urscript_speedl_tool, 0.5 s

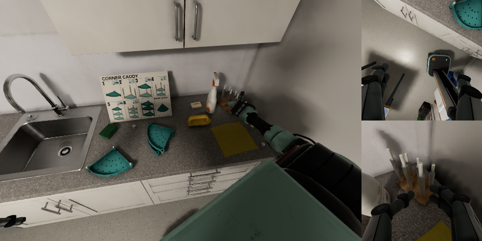R 356 612 695, 27 55 79, 95 0 -32, 29, tips 0 -23 146, 12 22 147, -12 22 147. L -471 433 13, 0 100 0, 85 0 53, 126, tips 0 75 145, 12 -74 147, -12 -74 147. Base. Head -32 48. Camera 739, 0 74 67, 100 0 0

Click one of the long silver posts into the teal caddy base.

speedl(in_tool([-0.005, 0.002, 0.067, 0.00, 0.00, 0.00]), a=5) # right
rq_move(197) # right
set_thumb([0.000, 0.000, 0.000]) # right
set_index([0.000, 0.000, 0.000]) # right
set_middle([0.000, 0.000, 0.000]) # right
speedl(in_tool([0.000, 0.000, 0.000, 0.00, 0.00, 0.00]), a=5) # left
rq_move(0) # left
set_thumb([0.000, 0.000, 0.000]) # left
set_index([0.000, 0.000, 0.000]) # left
set_middle([0.000, 0.000, 0.000]) # left
set_base([0.000, 0.000, 0.000])
set_head([0.00, 0.00])
